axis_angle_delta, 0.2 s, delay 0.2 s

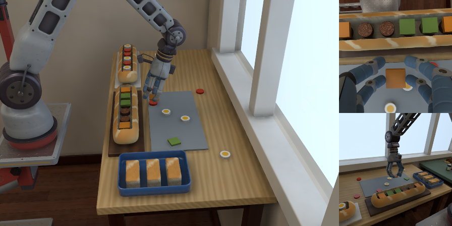R 686 144 121, -34 1 -94, 3 100 0, 30, tips 18 -24 146, 18 23 146, -18 25 146, -18 -25 146. Base. Camera 651 -1032 779, 8 84 -54, 100 -9 0

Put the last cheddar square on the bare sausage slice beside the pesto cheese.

position: -2.8 -2.0 0.2; rotation: -0.13 0.69 0.72 1.9; gripper: 3.1; index: 0.0 0.0 0.0; middle: 0.0 -0.2 -0.1; ring: 0.0 0.2 -0.1
